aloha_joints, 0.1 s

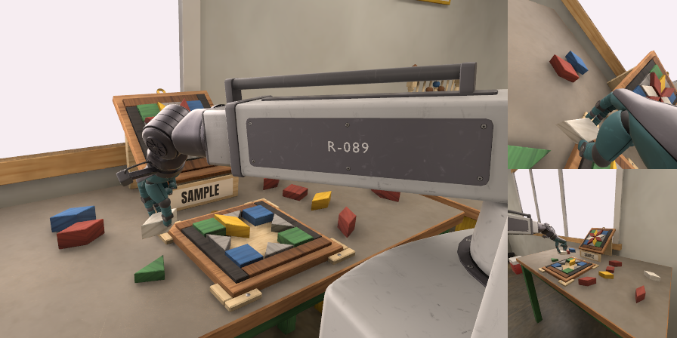R joints -33 81 29 -26 -51 26, 584 280 926, 5 -19 -98, 97 24 0, 33, tips 15 19 122, 24 68 123, 7 67 123, -8 29 65, -16 31 57. Torso joints 703. Base. Camera -117 400 1281, 85 -39 -34, -40 -91 5
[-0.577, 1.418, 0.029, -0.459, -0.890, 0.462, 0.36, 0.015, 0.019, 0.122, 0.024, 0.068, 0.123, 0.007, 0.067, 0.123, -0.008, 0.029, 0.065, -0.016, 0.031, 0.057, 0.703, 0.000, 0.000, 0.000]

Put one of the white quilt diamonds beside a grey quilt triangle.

[-0.579, 1.418, 0.029, -0.460, -0.890, 0.464, 0.20, 0.016, 0.034, 0.118, 0.023, 0.060, 0.122, 0.006, 0.060, 0.120, -0.008, 0.029, 0.064, -0.016, 0.031, 0.058, 0.703, -0.019, -0.048, -0.002]
